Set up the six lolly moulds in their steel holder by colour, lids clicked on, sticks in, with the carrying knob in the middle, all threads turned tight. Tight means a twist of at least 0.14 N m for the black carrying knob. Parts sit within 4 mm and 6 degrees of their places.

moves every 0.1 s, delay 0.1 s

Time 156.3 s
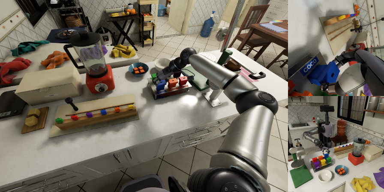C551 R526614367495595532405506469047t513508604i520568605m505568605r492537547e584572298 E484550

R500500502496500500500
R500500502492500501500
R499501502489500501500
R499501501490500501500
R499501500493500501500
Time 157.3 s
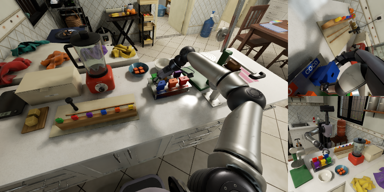C551 R526616368494598518405500469047t513508604i520568605m505568605r492537547e579572302 E484550

R499500498
R499502498
R499504498
R499505499
R499505499
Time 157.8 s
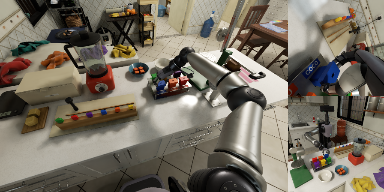C551 R526616367494598519405500469047t511508604i520568605m505568605r492537547e579572302 E484550

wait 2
R499502500t502516499i500493500m500492499
R499500500t501500500i500500501m500499500
R499498500t500499500i500502500m500502500
R500493500t500498500i500503500m500503500
R499473499500501500500t500497500i500504499m500504500
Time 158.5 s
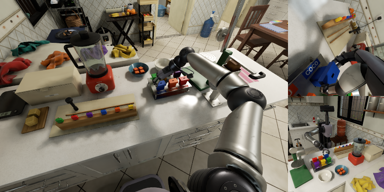C551 R526616367494598519405500469051t511506604i521569606m505569605r492537547e579572302 E484550

R496452497500503500500t500494500i500507500m500507500r500499502
R492440492499508501500t501496500i500505500m500505500r500499504e502484498
R488440489498512501500t501499500r500499504e503484496
R484453485497517502500r500499505
R482468483496520503500i499500500r500499504
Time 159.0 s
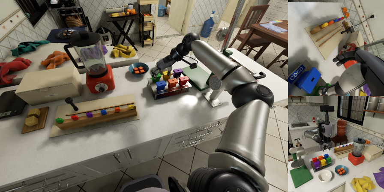C551 R524597366494598518403499477062t512501604i521576606m505576605r492535550e580567301 E484550

R480484481496522503500r500499504
R480494482496522503500
R479500481496522503500
R479503482496522503500
R479505481496522502500
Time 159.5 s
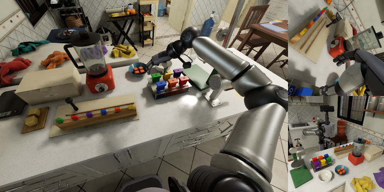C551 R514590357496599513401494513061t512502604i520576606m505576605r492534555e586563295 E484550

R479504482497522502500
R480505481497523502500
R480505481497523502500
R480505481497523502500
R479505482496522501500
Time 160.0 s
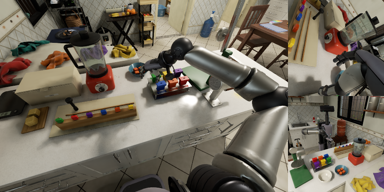C551 R507592350497599510410493544061t512502604i520576606m505576605r492534555e588562293 E484550

R479505482496522501500e493495506
R479504482497522501500
R480505482497523501500
R480504482497523500500
R480505482497523500500
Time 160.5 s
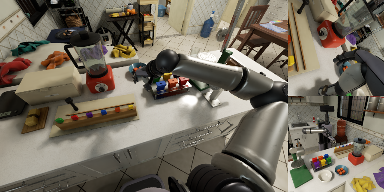C551 R497595341499600506434495575061t512502604i520576606m505576605r492534555e583558296 E484550

R479506482497523500500
R479507482497523500500
R480510482497522500500e471489515
R481520482498521500500e470495516
R483528484498519500500e470499516
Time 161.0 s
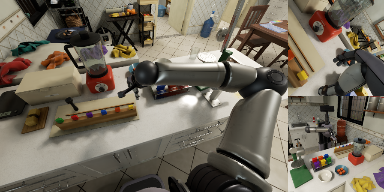C551 R489598334500600502461499592061t512502604i520576606m505576605r492534555e574553301 E484550

R488523489499513500500e479502512
hold
R498503498
hold
hold
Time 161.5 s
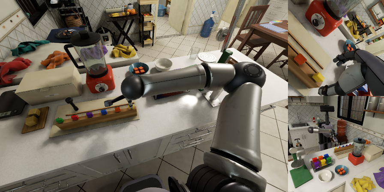C551 R485606330500600500478500597061t512502604i520576606m505576605r492534555e566553306 E484550

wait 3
R499500499
hold
hold
R499513498t500509500i500494500m500491500
R499526497t500512500i500490500m500488500
R499530497t500512500i500490500m500488500
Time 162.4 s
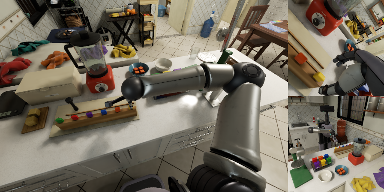C551 R485608330500600500477500597054t512505605i520573606m505572605r492534555e566553306 E484550

R499525499t500511500i500490500m500493500
R499518499t500503500i500495500m500495500
R499512499t500503500i500494500m500496500
R499507498t500499500i500498500m500499500
Rt501507499i500494499m500497499
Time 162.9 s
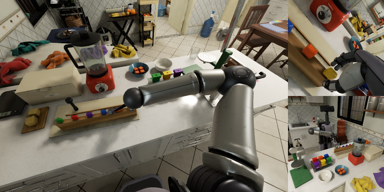C551 R485618329500600500478500597032t512516605i520561606m505561605r492534555e564557308 E484550

R499500499t500503500i500499500m500499500
Rt501508499i500496499m500496499
Rt500499500i500502500m500500501
Rt500502500i500495500m500497500
Rt500503500m500496500
